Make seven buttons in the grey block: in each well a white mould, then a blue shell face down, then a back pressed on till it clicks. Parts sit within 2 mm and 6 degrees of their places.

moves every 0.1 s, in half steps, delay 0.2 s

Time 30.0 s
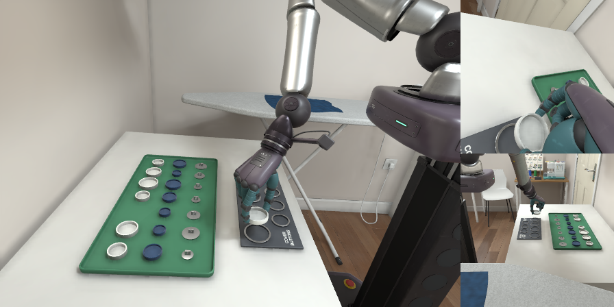C526 R521590364505600494426500432030t515517624i515579625m506545563r490543556l478542551e545470442

hold
hold
hold
hold
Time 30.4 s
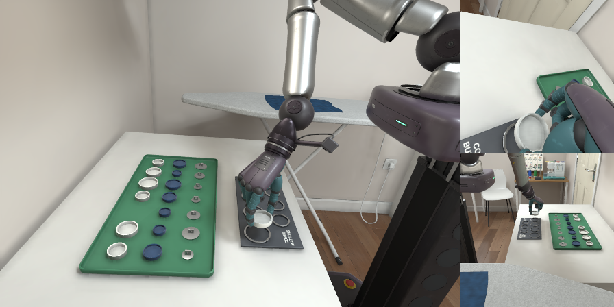C526 R523591363506600494426500432030t515517624i515579625m506545563r490543556l478542551e545471443

hold
R500500502
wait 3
R503522504
R503544504
R503552504
R502546502
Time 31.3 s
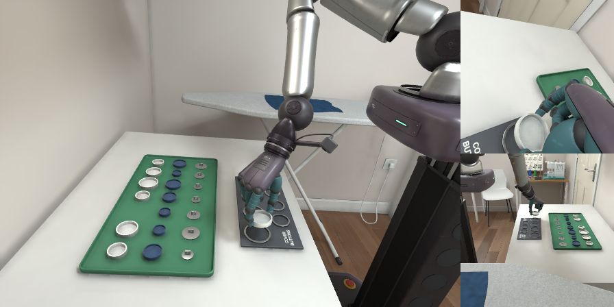C526 R523592364506600494426500432030t515517624i515579625m506545563r490543556l478542551e545472443

R502530502500500502500
R502518502
R500510502
hold
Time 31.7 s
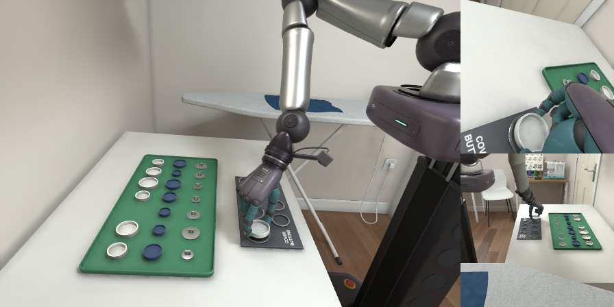C526 R523600364506600494426500432030t515517624i515579625m506545563r490543556l478542551e543481444

hold
hold
R502500500502500502500t500507499i501494499
R502498500505500505500t500502500i500498500
R502492500t500499500i500501500
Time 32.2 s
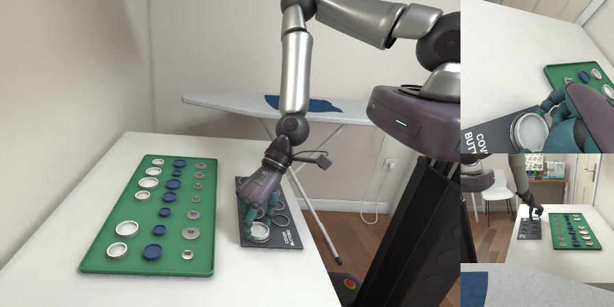C526 R523601364506600494426500432030t515517624i515579625m506545563r490543556l478542551e543482445

R500484500t500497500i500503500
R492474503502502502500t500495500i500505500
R479466507t500493500i500505500m500499505r500498504l501498504
R454464517502504502500t500495500i500502500m500500506l500499503
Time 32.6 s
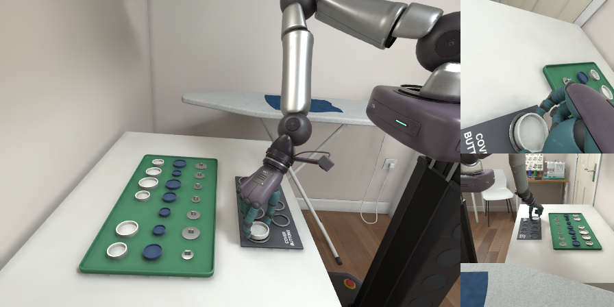C526 R523600364504600496426500432033t515515624i515581625m506545563r490543556l478542551e542481444

R427464527502506502500m500500506r500498507l501498506
R400468537502508502500m500500506r500500504
R381472544500510502500m500499505r500500503l500500503
R370478548500510502500m500499504r500500502l500500502
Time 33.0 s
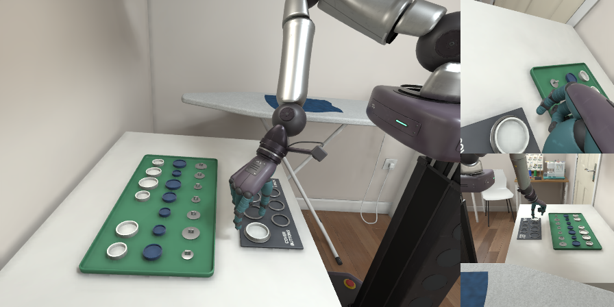C526 R516595367503600497425500434041t515509624i515585625m506545569r490541560l478540555e543473442

R366482550502510502500t500501500r500500502
R364486550502510502500r500500502
R364488549502510502500r500500502l501500501
R364494549502510502500
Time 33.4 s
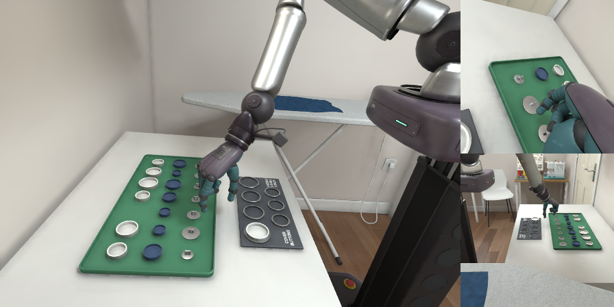C526 R496592374502600497421500438040t515509624i515584625m506544574r490541564l478539558e543468438

R364498550503510504500r500499501
R366504548503510504500
R372508547503510504500
R389514541502510502500e463546457
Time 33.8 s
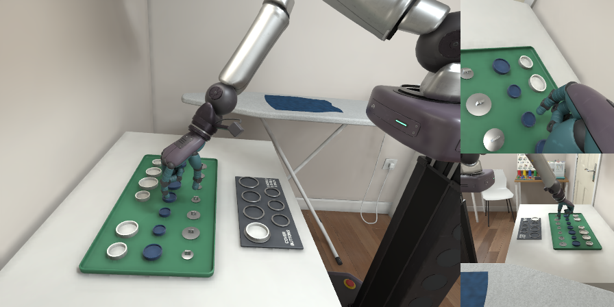C526 R474591382502600499418501442040t515509624i515584625m506544574r490541566l479539559e538469432

R410518534e468548462
R439520523
R464520513500502502500
hold
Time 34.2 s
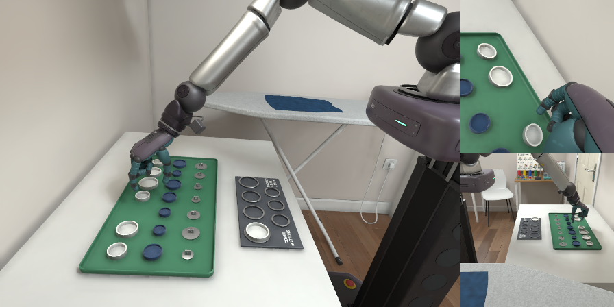C526 R453593390501600500415501447039t515509624i515584625m506544574r490540566l479539559e532478425

R494506503
hold
hold
hold
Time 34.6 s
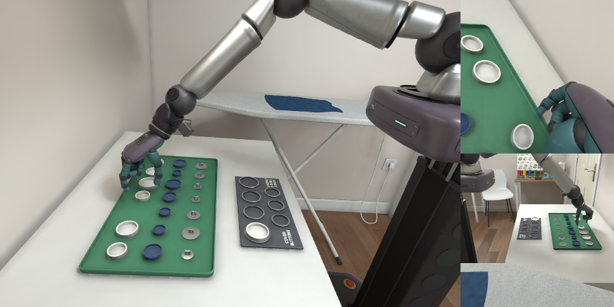C526 R449595392500600500415500448039t515509624i515584625m506544574r490540566l479539559e531480425

R502518500t500505500i500495500
R502536500
R502544500i500495500
R500536500t500504500i500495500
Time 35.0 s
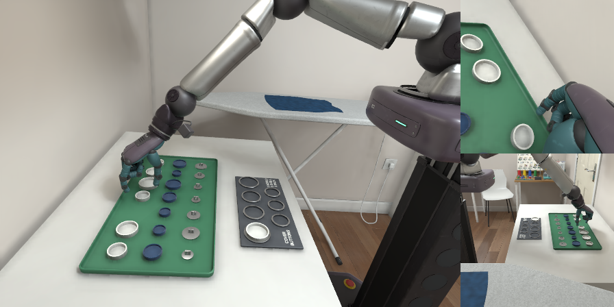C526 R449597392500600500415500448036t515511624i515582625m506544574r490540566l479539559e531481425

R502522500i500495500
R502510502t500503500i500495500
Rt500504500i500495500
R502500502t500504500i500495500
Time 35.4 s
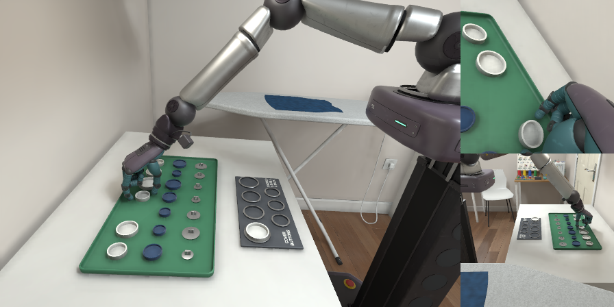C526 R449603391500600500415500448029t515516624i515576625m506544574r490540566l479539559e530487425

Rt500504500i500495500
Rt500504500i500495500
Rt500504500i500495500
Rt500504500i500495500
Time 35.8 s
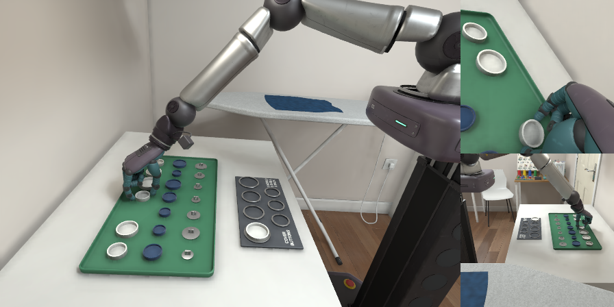C526 R449603392500600500415500448023t515520624i515572625m506544574r490540566l479539559e530487425

Rt500501500i500498500
Rt500504499i501494498m500500499r500500499
Rt500508498i501490497m500500497r500500497l500500497
Ri501490498l501500497
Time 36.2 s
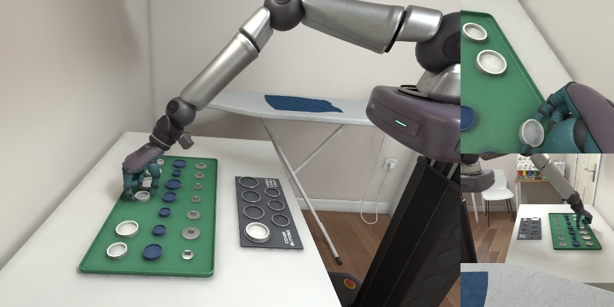C526 R449603392500600500415500448020t515522625i515571626m506544574r490540566l479539559e530487425

Rm500500497r500500497
Rt500508499m500500497r500500497l501501498
R502492500m500500497l500500498
R502478500m500500497r500500497l500500498
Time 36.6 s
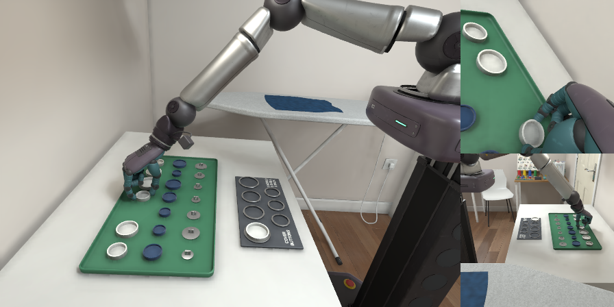C526 R449603392500600500415500448019t515522624i515569625m506544570r490540562l479540556e530487425

R512466498t501509498m500500497r500501497l500500498
R532456495
R561456491498498498500m500500497r500501497l500501498
R593458486
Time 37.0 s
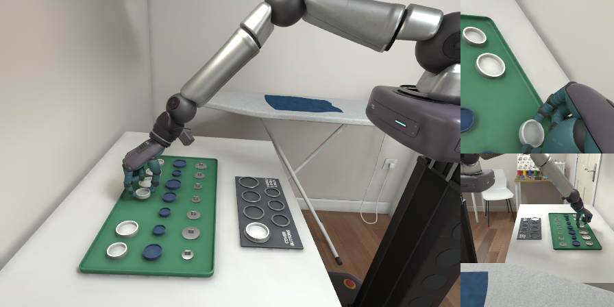C526 R450600391500600500415500448019t515523624i515569625m506544567r490541559l479540554e530485425

R617464483496496499500
R629470481496496499500m500501498r500501499l500501499
R635476480495496497500
R634478478495496497500
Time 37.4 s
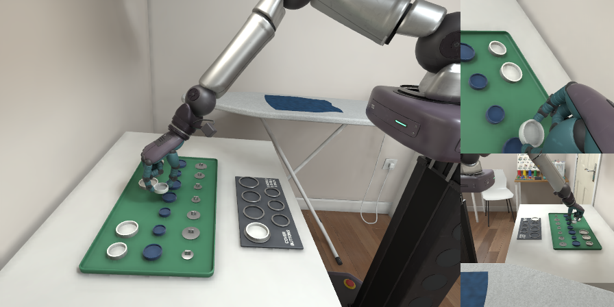C526 R465593389501600499416500446019t515523624i515570625m506544564r490541557l478541552e536475431

R636482478497496496500r499501499
R636484478495496497500
R636486478495496497500
R636488478495496497500e548494552
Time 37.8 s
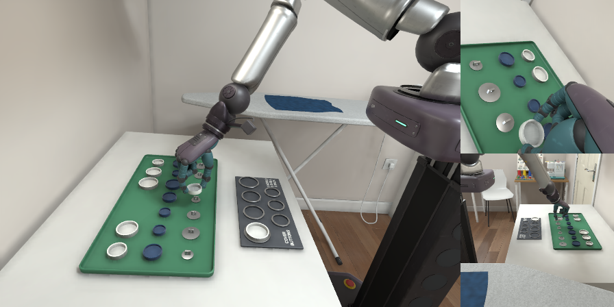C526 R486590385502600497417500445019t515523624i515570625m506545563r490542556l478542551e544468440

R636492478495496497500e546500550
R636494478495496497500e543508546
R636498478495496497500e541516546
R634500478497496496500e539524545
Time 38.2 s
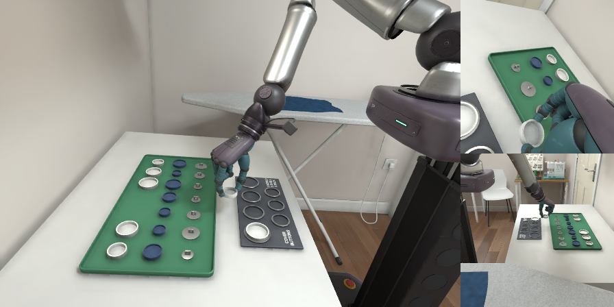C526 R508589382504600494418500443019t515523624i515570625m506545563r489542556l478542551e552467449

R624504480497496496500e534532541
R607508482497496496500e528536536
R581512486e518536528
R553514492e509532517
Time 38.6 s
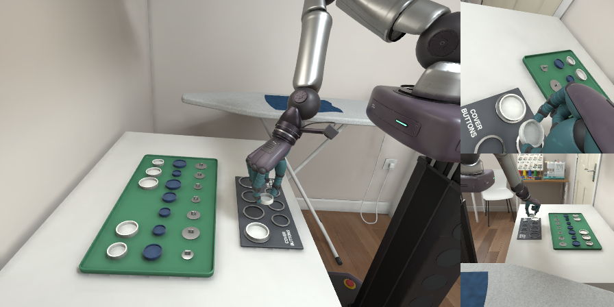C526 R530589378505600493419500441019t515523624i515570625m506545563r489542556l478542551e559470456

R531512493e501524510
Re501514504
R506504499
hold
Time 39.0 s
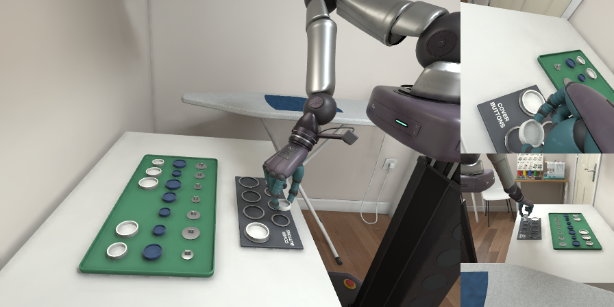C526 R538591376506599492420500441019t515523624i515570625m506545563r489542556l478542551e561476460

hold
hold
R502522500
R502542500
R504552499
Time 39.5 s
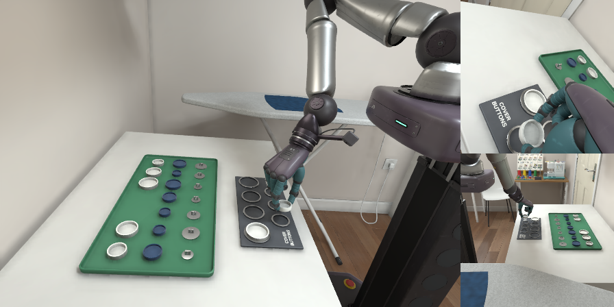C526 R538591376506599492420500441019t515523624i515570625m506545563r489542556l478542551e561477460

R502546500
R502532500
R500520502
hold
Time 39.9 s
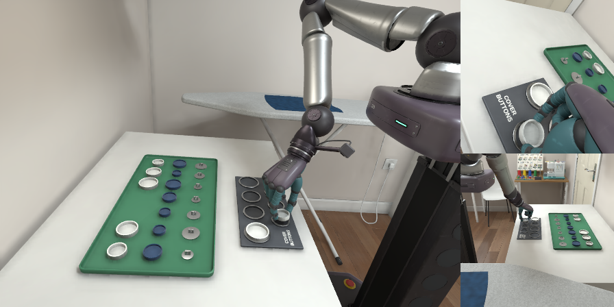C526 R539599376506599492420500441019t515523624i515570625m506545563r489542556l478542551e560484461

R500504502
hold
hold
R502500500503500504500t500506499i501494499
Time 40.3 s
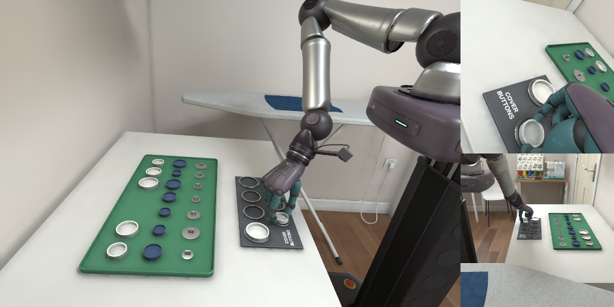C526 R538601377506599492420500441019t515523624i515570625m506545563r489542556l478542551e560487462

R502498500505500505500t500502500i500498500
R504492497t500499500i500501500
R502484498t500497500i500503500
R492474497502500502500t500495500i500505500
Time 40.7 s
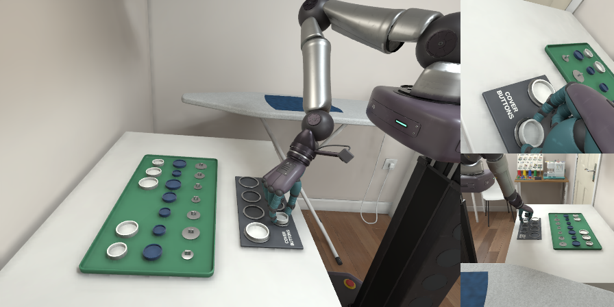C526 R538601377505600493420500441020t515522624i515570626m506545563r489542556l478542551e560488462

R477468493t500486500i500515500m500499505r500500503l500499501
R450466489t500489500i500512500m500498507r500499504l501498505
R423468485502500502500t500493500m500498508r501498507l500499504
R396470481m500500506r500499504l501499503
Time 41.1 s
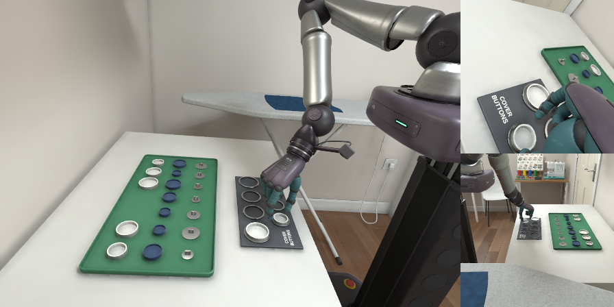C526 R535596376504600494420500441037t515511624i515583626m506543567r490542558l478541553e557481458

R377472476502502502500m500501505r500501503l500500502
R366476471502502502500r500500502e444454421
R362480470r500500502l500500502
R360484470503500504500r500500502
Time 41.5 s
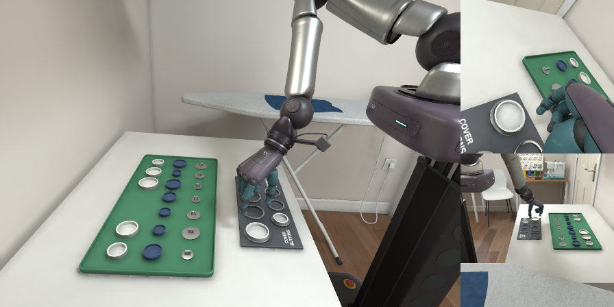C526 R519593374503600496419500441039t515509624i515585626m506543573r490541563l478540556e551474451

R360488470503500504500r500500502l501500502
R358490472
R358492472503502504500r500499501
R358496472l500499501
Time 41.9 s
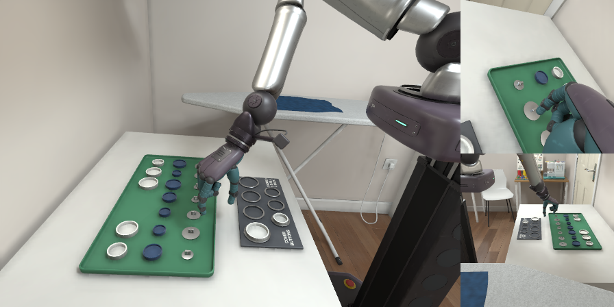C526 R496591369503600497419500441040t515509624i515585626m506544574r490541565l478540558e542468437

R360500472503500504500
R362504472503500504500
R367508473
R383512477503500504500
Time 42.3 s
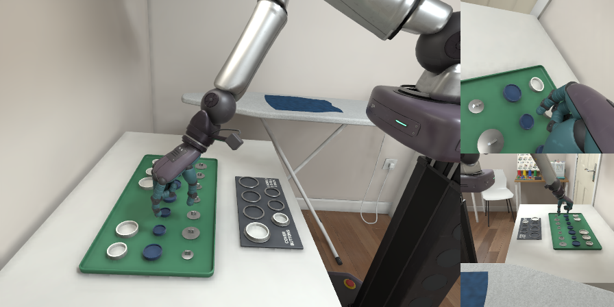C526 R472591365502600499419500441040t515509624i515585626m506544574r490540566l478539560e533468421

R406518482
R437518487
R463518493
R484512498
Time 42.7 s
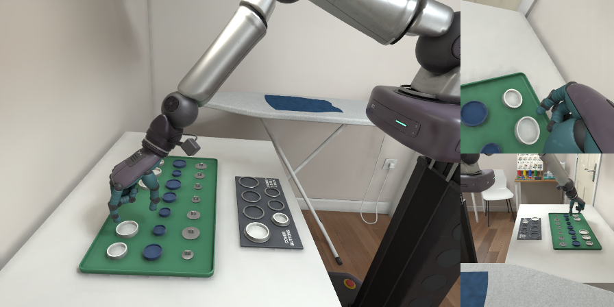C526 R454593361501600500419500441040t515509624i515585626m506544574r490540566l478539560e527474407

R494506501
hold
hold
hold
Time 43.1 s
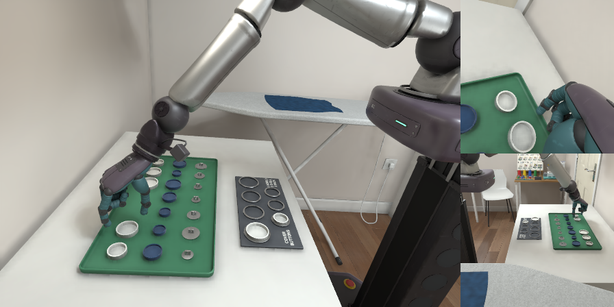C526 R450595361500600500419500441040t515509624i515585626m506544574r490540566l478539560e525478404

R500518502t500505500i500496500
R500536502
R500544502i500496500
R500538502t500504500i500495500
R502522502i500495500
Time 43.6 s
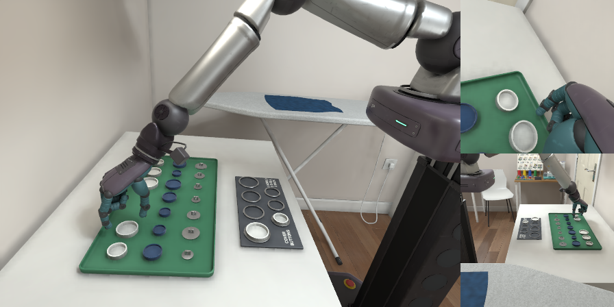C526 R450598361500600500419500441035t515513624i515582626m506544574r490540566l478539560e525481404

Rt500503500i500495500
Rt500504500i500494500
Rt500504500i500494500
Rt500499500i500497500
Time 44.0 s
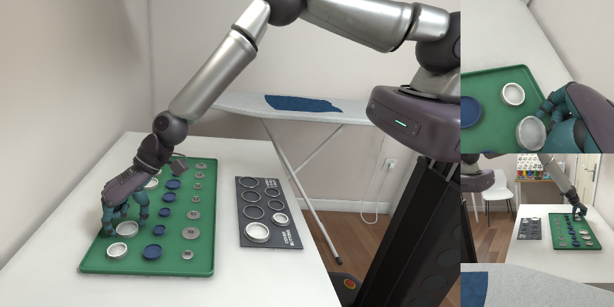C526 R450603361500600500419500441029t515516624i515577626m506544574r490540566l478539560e524485404

Rt500503500i501495499
Rt500508499i501491498m500500497r500500497l501501498
Rt501510499l501501497
Rt501510499i501491499m500500497r500500497
Rm500500497r500500497l501500497
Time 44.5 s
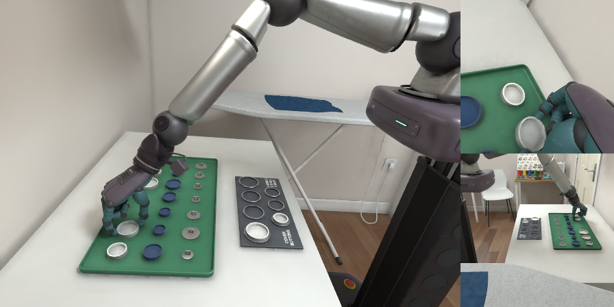C526 R450603361500600500419500441026t515517625i515573625m506544574r490540565l478539559e524485404

R500492500m500500497r500500497
R500478500m500500497l500500498
R510464502500502500500m500500497r500500497l500500498
R530454510
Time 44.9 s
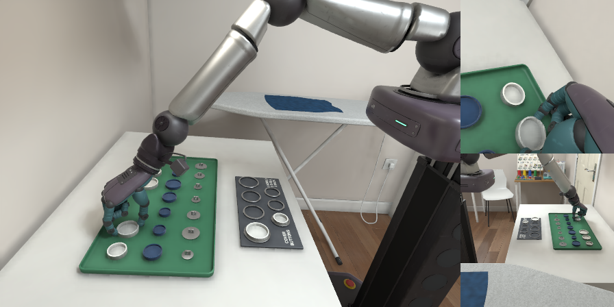C526 R450603361500600500419500441026t515518625i515573626m506544569r490540561l479540555e524485404

R558454520498502498500m500500497r500501497l500501498
R585456528498502498500
R606462535496504499500m500500497r500501498l500501498
R619468537495504497500
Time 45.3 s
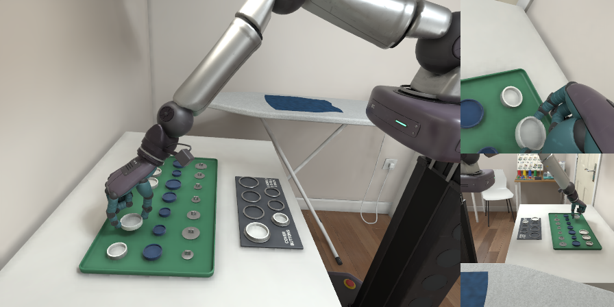C526 R454597362500600500418500442026t515518625i515573626m506544566r490540559l479540553e526478407

R623474538
R625478538497502496500m500501499r499501499l500501499
R627482540495502497500e555482597
R625484540495504497500e559490600
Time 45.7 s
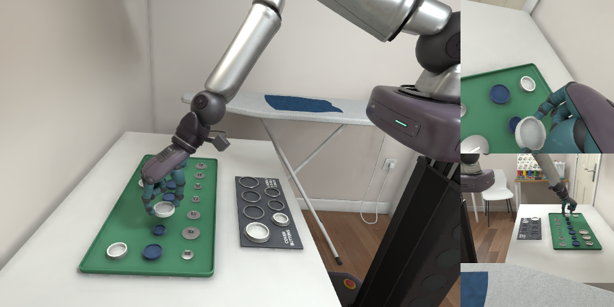C526 R471591367501600498417500444026t515518625i515573626m506544563r490541557l478541551e533469421

R627488540r500502499
R627490538497504496500
R627494538497504496500
R625498538495504497500
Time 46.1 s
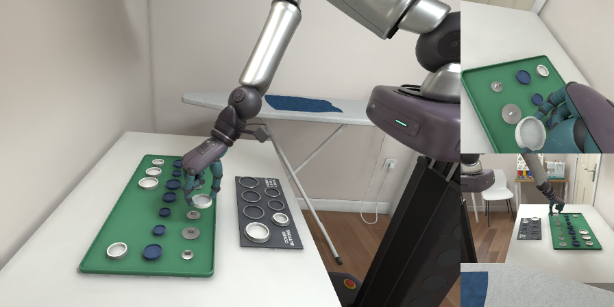C526 R492589373502600496416500446026t515518625i515573626m506545563r490542556l478542551e542467437

R614504536
R597508530496502499500
R572512522e546530552
R548514513e529528534
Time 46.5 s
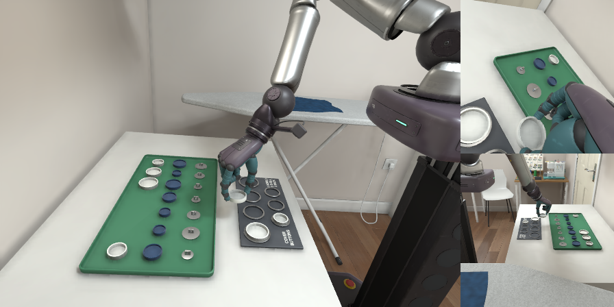C526 R512589380504600494415500447026t515518625i515573626m506545563r490543555l478542551e553468451

R527514506500500498500e515522520
Re505512507
hold
hold
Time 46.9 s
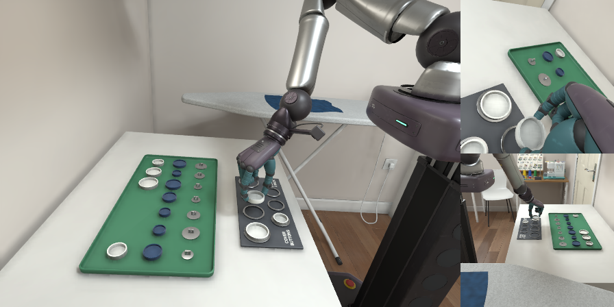C526 R522591382504600493415500448026t515518625i515573626m506545563r490543555l478542551e560473458

hold
R502522500
R502544500
R502554500
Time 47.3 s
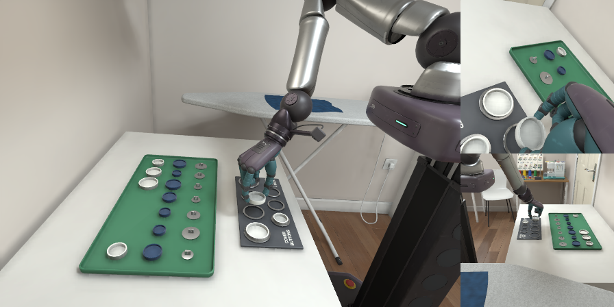C526 R522591382505600493415500448026t515518625i515573626m506545563r490543555l478542551e560473458

R502546500
R502532502
R502518502
R500510502
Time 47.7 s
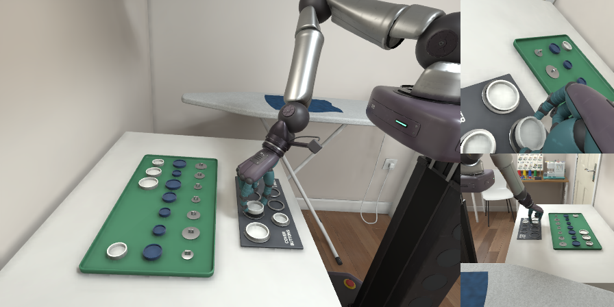C526 R522599382505600493415500448026t515518625i515573626m506545563r490543555l478542551e558481459

hold
R500502500
hold
hold
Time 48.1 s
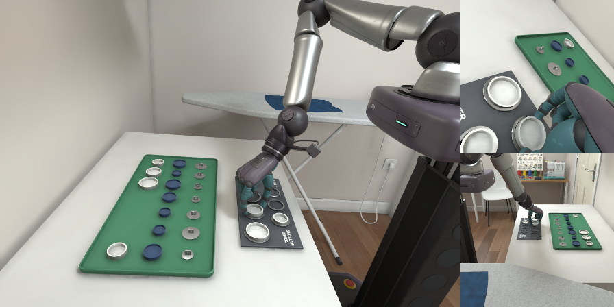C526 R522601383505600493415500448026t515518625i515573626m506545563r490543555l478542551e558484460

R502500500502500502500t501505499i500496499
R502500500507500503500t500501500i500501500
R504492497t500498500i500502500
R502484498505500503500t500496500i500504500
R493476495t500494500i500507500m500499503r500499502l500499501
R482468488500498502500m500499507r500496504l501497503
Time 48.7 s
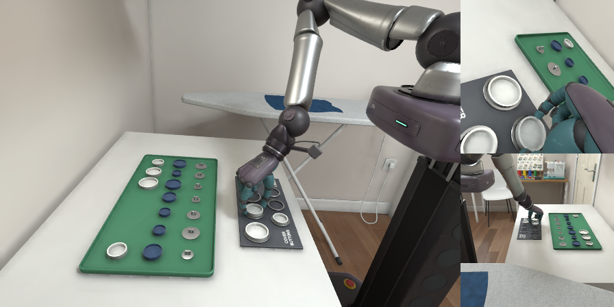C526 R522601383503600495415500448029t515516625i515575626m506545563r490543555l478542551e557484459

R462466477t500498500i500504500m500498507r500499505l500499504
R440466464502496500500t500501500m500499507r500499503l501499503
R416470454502494502500m500500505r500500506l501500506
R401472446502492502500i500499500m500501504
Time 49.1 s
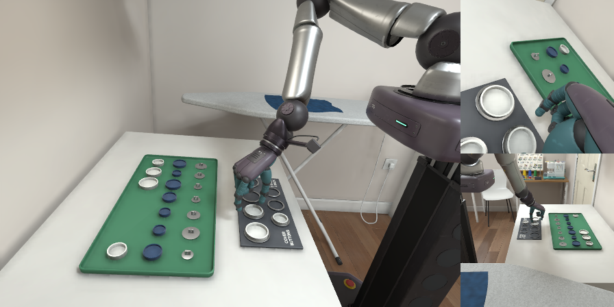C526 R518596381502600496415500447036t515511625i515581626m506543569r490541560l478540554e555479456

R392476439502492502500r500499505e436466408
R388480438502492502500r500500502e439472404
R387484436500492502500e440482398
R388488438500492502500e446484395
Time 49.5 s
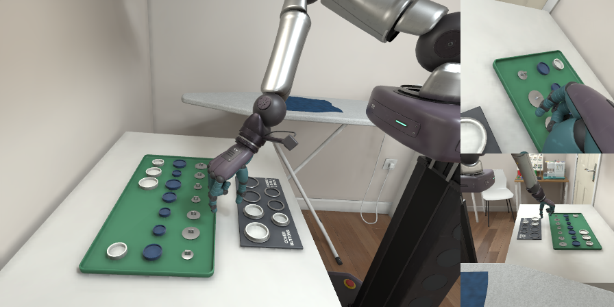C526 R502592372502600497417500444034t515513625i515581626m506544574r490540565l479539559e545471443

R386490438501492504500e449490390
R386492438503494504500e453496386
R385496436503494504500
R387500436502494502500
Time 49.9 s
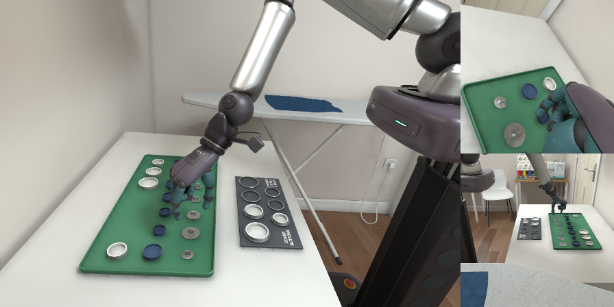C526 R483591362502600498420500440034t515513625i515581626m506544574r490540566l479540559e536468426

R388504438502492502500
R392508441503492504500
R406512449
R425518459500494502500
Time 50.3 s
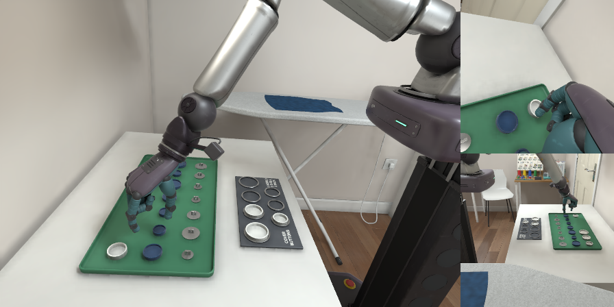C526 R464591352501600499422501437034t515513625i515581626m506544574r490540566l479540559e529469407

R450518473500496502500
R471518484
hold
hold
